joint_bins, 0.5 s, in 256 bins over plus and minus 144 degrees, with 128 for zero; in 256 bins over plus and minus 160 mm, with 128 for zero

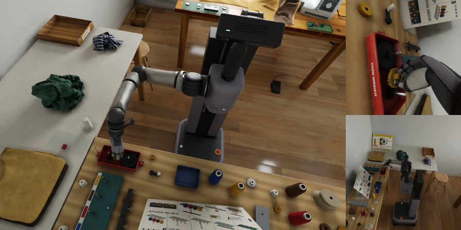R joints 110 105 76 104 -89 -55 -36, 429 -463 821, 16 -28 -95, 88 47 1, 13, tips 13 27 104, 20 53 104, 5 52 106, -8 34 49. Torso joints 610. Base. Camera 761 -202 1728, -55 -3 -83, -14 99 6

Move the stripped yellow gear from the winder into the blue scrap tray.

130 126 132 133 126 122 135 1 127 128 127 129 127 128 128 128 128 128 129 127 128 128 128 128
